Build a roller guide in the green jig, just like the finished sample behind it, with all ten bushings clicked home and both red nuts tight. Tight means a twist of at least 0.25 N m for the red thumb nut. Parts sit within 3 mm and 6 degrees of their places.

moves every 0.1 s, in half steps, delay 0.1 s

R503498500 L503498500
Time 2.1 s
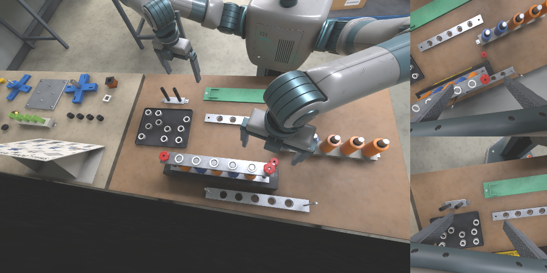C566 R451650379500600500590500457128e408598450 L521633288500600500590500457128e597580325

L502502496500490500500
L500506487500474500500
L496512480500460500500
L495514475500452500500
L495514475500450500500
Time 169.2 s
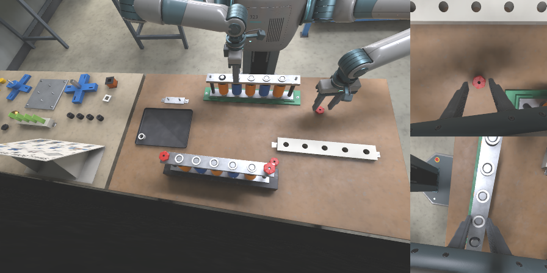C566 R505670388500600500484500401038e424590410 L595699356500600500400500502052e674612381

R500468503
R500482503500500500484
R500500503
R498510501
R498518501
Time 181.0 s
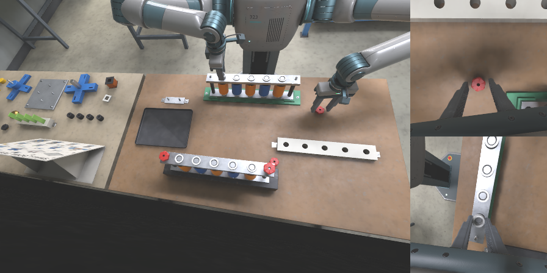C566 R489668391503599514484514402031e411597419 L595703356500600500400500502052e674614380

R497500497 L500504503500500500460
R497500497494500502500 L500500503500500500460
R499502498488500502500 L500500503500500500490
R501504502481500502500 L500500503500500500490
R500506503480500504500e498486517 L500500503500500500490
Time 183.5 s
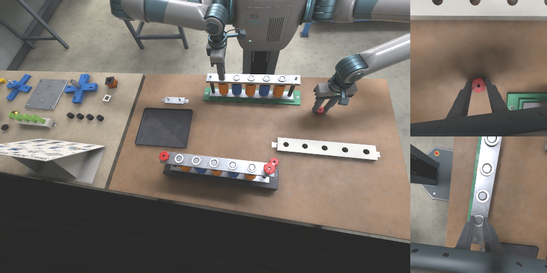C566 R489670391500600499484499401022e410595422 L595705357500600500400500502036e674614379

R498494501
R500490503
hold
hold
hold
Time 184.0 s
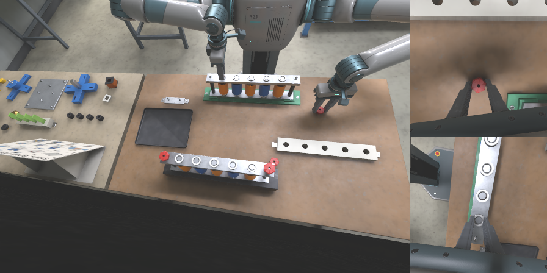C566 R489670391500600500484500401022e411595422 L595705356500600501400500502036e674615380

hold
hold
R508486488500496500500 L498478501
R521476469500492500500 L498454501500498500500
R541472440500486500500 L492426506500486500500
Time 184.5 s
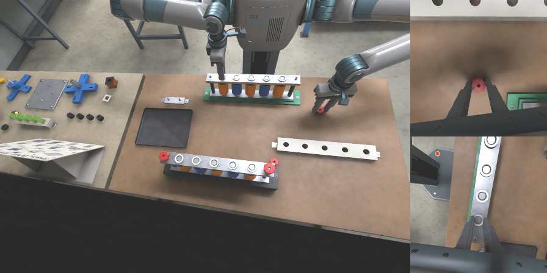C566 R490668390500600500485500401022e411594422 L595704356500600500400500502036e674614380

R561478416500482500530e569486430 L485410513500472500500e488450517
R577492398498478501500 L472402523500462500500e478436518
R585502389498476501500 L462400529500456500500
R588514386498474501500 L454402535500454500500
R587522385499474498500 L449404542500452500500
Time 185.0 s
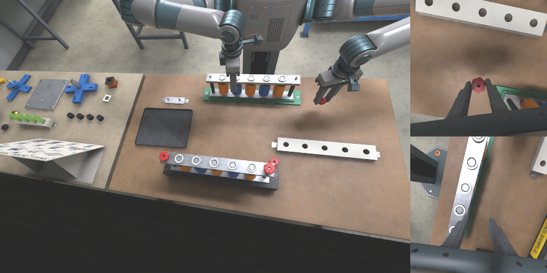C566 R503666372499600501498501400052e424592409 L591686359499600500402499481036e672605383

R584530385499474498500 L444410546500450500500
R581536384497474500500e595538414 L438414548500450500500
R579542386497476500500e599540419 L434420552500450500500
R577546382497476500500e600546423 L428424554501452502500
R574550382497476500500e598556427 L423432558501452502500
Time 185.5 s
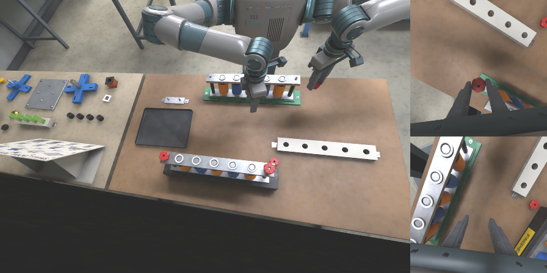C566 R519672349499600501515501401052e443598391 L579669368500600499414499449036e663590386

R567554380497474500500e599564432 L422444559501452502500
R562558380497474500500e600566439 L426462558501456502500
R556560379496474498500 L432480553501460502500
R549562377496474498500 L448504540501468502500e442460509
R542566378497476500500 L465520526500474500500
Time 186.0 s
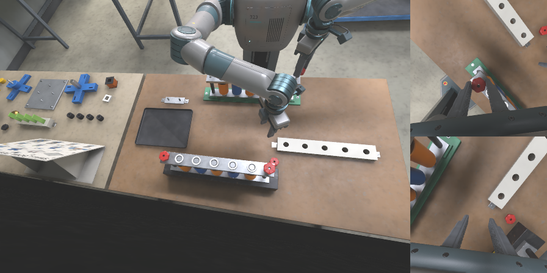C566 R533684323500600501534501406052e467613375 L564661379499600499435499424036e646574391

R532568378497476500500 L481520515
R523566386497478500500 L492512509500492500500
R512558405497480500500
R504548432497484500500
R498530460
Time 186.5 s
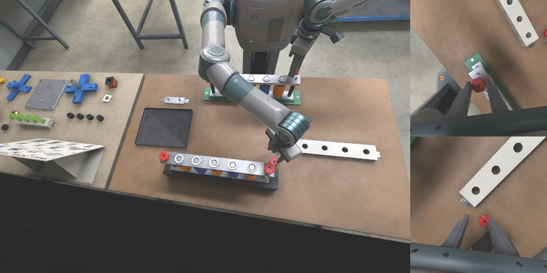C566 R538696303500600502546502411052e484626370 L562663381500600499440499420036e643572391

hold
L497498503
hold
R498500501
hold
hold
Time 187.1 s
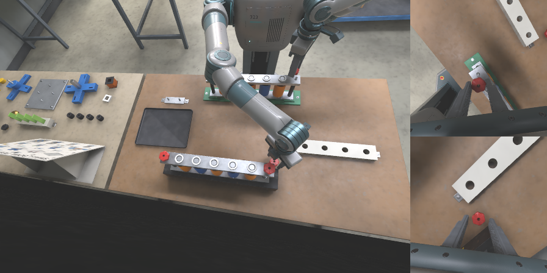C566 R538699299500600500549501413052e489630369 L562663381499600500440499420036e643572391

hold
L497498503
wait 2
R500510503 L503500497
R498522504497500500500 L511502491
R498530504 L517504486
R498530501 L518506488
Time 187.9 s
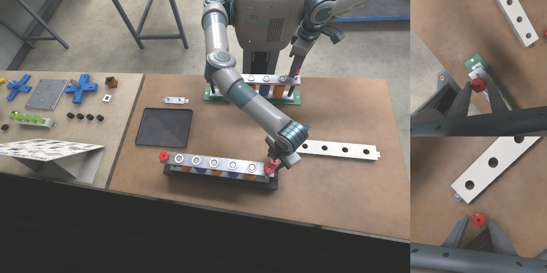C566 R538702299500600500549500413052e488631368 L563664380499600500441499420036e644573391

R498520501 L514506491
R497510503500500500460 L509506495
R497502503500500500460 L503506497
R497500503500500500463 L500508500
L498508501
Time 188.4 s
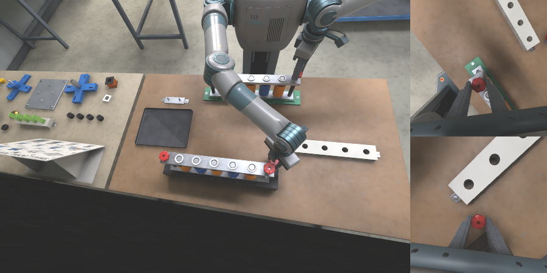C566 R538705299500600499549500413036e488633368 L565665378499600500440499420036e646574390

R500496503 L498508504
R500478503 L498508504
R499456506 L498510504
R497442518500492500500 L497514503
R494440536500482500500 L497514503501502502500
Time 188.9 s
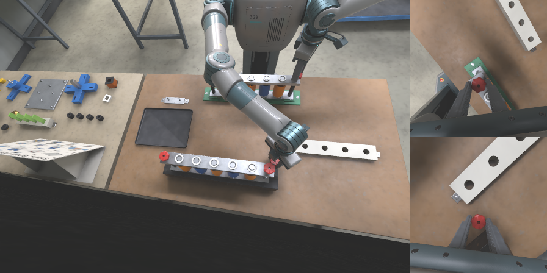C566 R538701299500600499549500413036e488631368 L565667378500600499441499420036e646574390

R485442561500468500500
R477444586502458499500
R466446600502452499500
R460448608502450499500e396448528
R454450611503448500500
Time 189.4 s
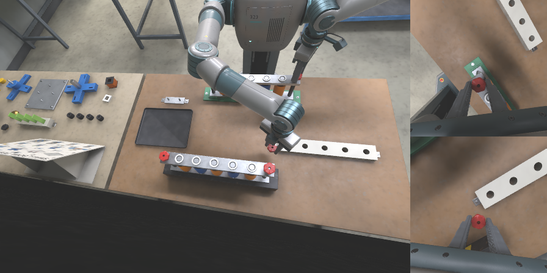C566 R535690312500600498569499427036e475622371 L565668378500600500440500420036e646575389

R448452610503448500500
R444456611503446500500
R440456609503448500500
R437458606503448500500
R435458603503448500500
